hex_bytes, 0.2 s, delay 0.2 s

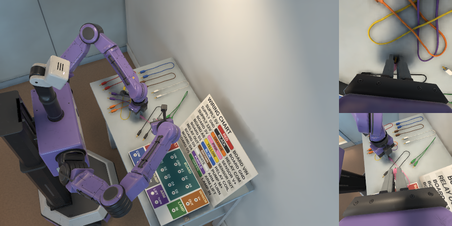R 25 1275 758, -22 71 67, 95 -1 32, 10. L -69 1438 893, 0 100 0, 60 0 80, 15. Base. Camera 1454, 5 84 53, 100 -6 0

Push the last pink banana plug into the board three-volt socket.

76482B7668128076C9FFF7A57F064C82E7BE838FEF800800800
